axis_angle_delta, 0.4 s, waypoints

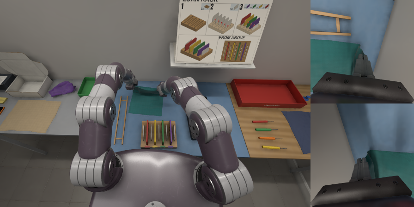R 635 -3 896, 62 1 -78, -78 0 -62, 2. L 638 218 900, 38 0 -92, 92 0 38, 2. Base. Head 5 57. Camera 4 7 1675, 54 4 -84, 8 -100 0

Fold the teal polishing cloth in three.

right position: 0.4 0.0 -0.2; rotation: 0.24 0.96 0.12 0.4; gripper: 0.0
left position: 0.3 0.0 -0.2; rotation: 0.70 -0.11 0.71 0.1; gripper: 0.1
base: 0.2 0.0 0.0
head: 0.1 0.0
